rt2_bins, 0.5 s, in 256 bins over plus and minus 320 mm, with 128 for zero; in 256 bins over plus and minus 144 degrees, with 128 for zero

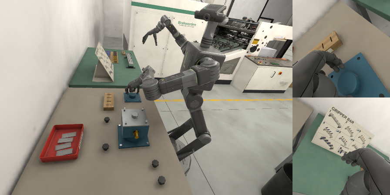R 332 -386 365, 0 0 -100, 100 0 0, 96, tips 15 -12 123, 21 106 124, 4 106 125, -13 107 122, -28 104 102. L 427 -19 48, 0 0 -100, -98 -22 0, 60, tips 14 -9 124, 24 -85 126, 7 -85 125, -10 -40 66, -21 -39 59. Base. Camera 373 945 641, -5 -84 -54, -99 -2 13

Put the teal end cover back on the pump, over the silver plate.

0 128 128 128 128 128 128 0 128 128 128 128 128 128 128 128 128 128 128 128 128 128 128 128 128 120 128 128 128 125 128 125 128 128 129 128 128 130 128 128 128 128 128 128 128 128 128 128
